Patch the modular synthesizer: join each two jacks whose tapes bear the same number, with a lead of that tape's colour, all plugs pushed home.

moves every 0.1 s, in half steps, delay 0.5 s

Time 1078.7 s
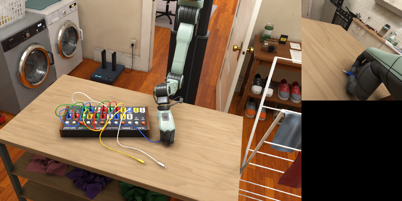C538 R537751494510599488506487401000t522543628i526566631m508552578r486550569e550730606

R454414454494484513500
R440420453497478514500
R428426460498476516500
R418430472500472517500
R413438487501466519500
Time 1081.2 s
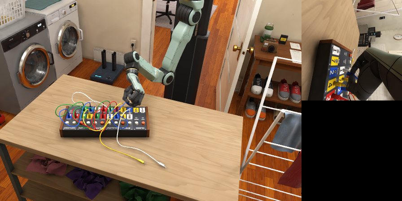C538 R482724530453570446575500434000t522543628i525566632m508554575r486551567e534731620

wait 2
R503502501485500512500
R503504503472500522500
R505508507468502523500
R507508506466502524500
R507510506466500524500
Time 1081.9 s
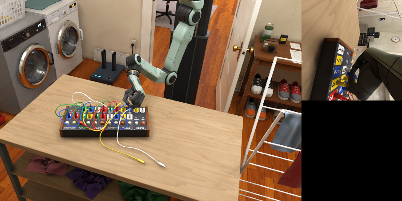C538 R481726530450565443575500434000t522543628i525566632m508554575r486551567e539734625

R505510507468500523500
R502510506480502514500
R501510502
R500508500
R500510500
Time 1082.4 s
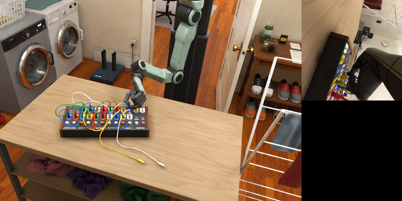C538 R482726530439538430575498434000t522543628i525566632m508554575r486551567e552738636

R500510500
R500510500
hold
hold
hold
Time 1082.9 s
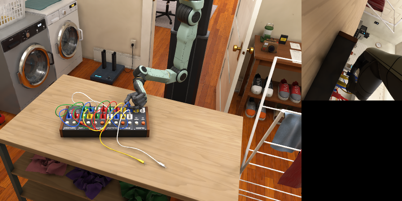C538 R482728531436524427575496434000t522543628i525566632m508554575r486551567e559738642

R503504503
R504508505
R502512506
R501516504
R501520504
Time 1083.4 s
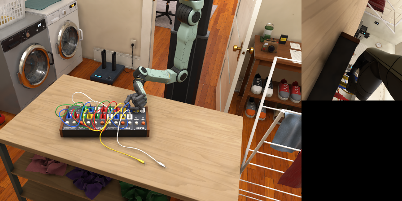C538 R482730531436524427575496434000t522543628i525566632m508554575r486551567e560738642

R501524502
R498522501
R498522501
hold
R500520500
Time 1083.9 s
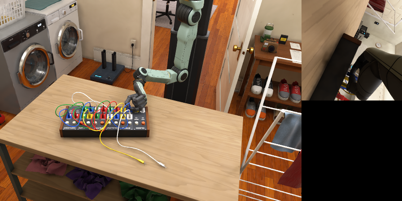C538 R483731532436523427575496434000t521543628i525566632m508554575r486551567e561738643

hold
hold
R500510500t503513494i503486492
R500500500500500500500t501500500i500499500
R499498498t500499500i500501500
hold
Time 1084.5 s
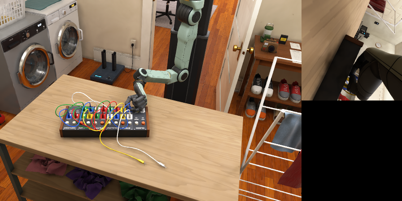C538 R483733532436523427575496434000t520544628i524566632m508554575r486551567e561738643

Rt500499500i500501500
R499500498i500501500
Rt500495499i500505499m500500501r500500501
Rt501490501i499511498m500499506r500498506
Rt502488500i499512498m500499507r500497508
Rt502494500i499507499m500500507r500497508
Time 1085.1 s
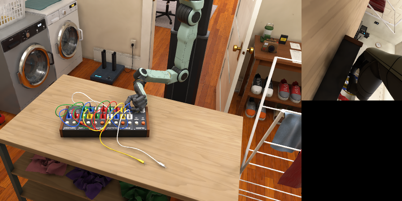C538 R483732532436523427575495434000t520542629i524567632m508554575r486551567e561739643

Rt501499500m500500507r500499507
Rt500499500i499503500m500500506
Rt500495500i499506500m500499505
Rt500491500i499509500r500500501
Rt499489506i498510504r500500501
Rt497489512i497510510m500500501
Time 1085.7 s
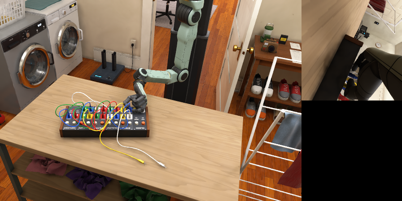C538 R483732532436523427575496434017t522531628i523580630m508553582r486548575e561738643

Rt496489516i498509514
Rt497495510
Rt500498504i500503505
Rt499501500
hold
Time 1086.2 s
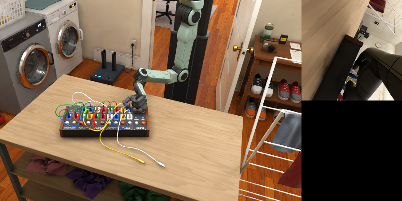C538 R483732532436523427575496434028t522524630i522588631m508552589r486548579e561738643

Rt501499500
R501496504
R513478516
R528458528
R531432518499500498500
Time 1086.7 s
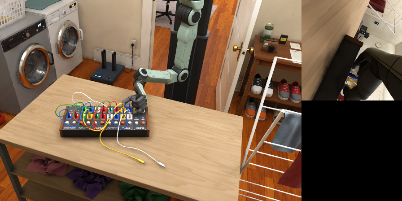C538 R483732532436523427575496434042t519515644i520598645m508552590r486548580e561738643

R527416492498498494500
R516422448499500481500
R509436413503502469500
R507450405504506460500
R507464413504512455500
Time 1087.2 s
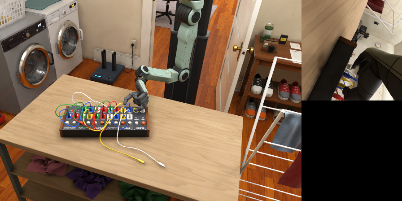C538 R486728535436523427575496434043t519514644i520599645m508552590r486548580e564738645

R506474422505516453500
R505484425506518450500
R505492425505522448500
R504500428505526448500
R504506429505528448500
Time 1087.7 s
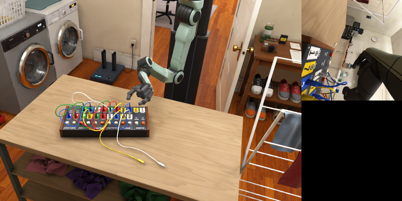C538 R490709521441537429570481432043t520514644i520599645m508552590r486548580e551737632

R503512432505530448500
R502518435507530452500
R502522439507528458500
R502522450506526465500
R502518467504518477500
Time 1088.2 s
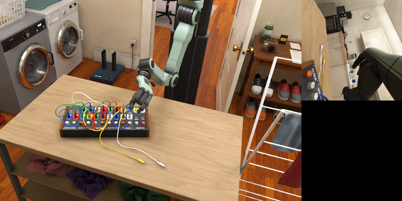C538 R492707500453567442540458419043t520514644i520599645m508552590r486548580e541731613

R501512480501510487500
hold
hold
R500500500500500500500
hold
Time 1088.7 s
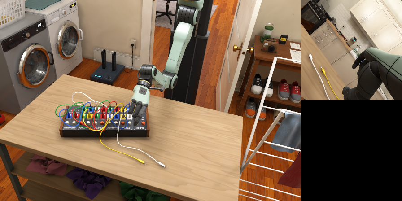C538 R494712484472586457498455411043t520514644i520599645m508552590r486548580e538724599

R501502497501502497500t500502496i500498496
R502510488503506492500t501506489i501494490
R501516476505512485500t502509485i502492486
R502526462506520478500t502510488i502491489
R504534451509526473500t502511494i502491495
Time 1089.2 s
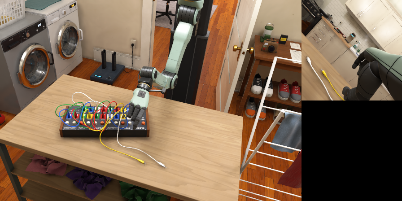C538 R494713482476588459491456411043t520514644i520599645m508552590r486548580e538723597

R503544443512528471500t501510498i502490499
R503550437515528473500i501495500
R502558439516526476500i500495500
R504566449519520482500t500500501
R503568464516512487500i500498500
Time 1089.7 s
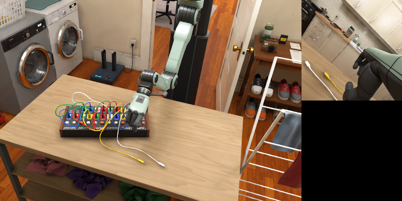C538 R495718475484593466474462411027t522524629i522588631m508552590r486548580e538720592

R502560482508506493500t500501500
R500544496t500501499i500497499m500500499r500500499
R501522502i500499500m499500500r501500500
R501506502t500501500r500500501
Ri500501500m500500501r500500501
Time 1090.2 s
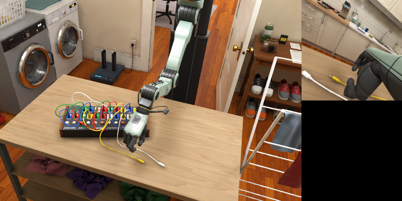C538 R496734461500599483449486415014t522532629i523579631m508552590r486548580e537708577

Ri500501500
R502506495
R508520482499496503500
R513530473499492503500
R514530481
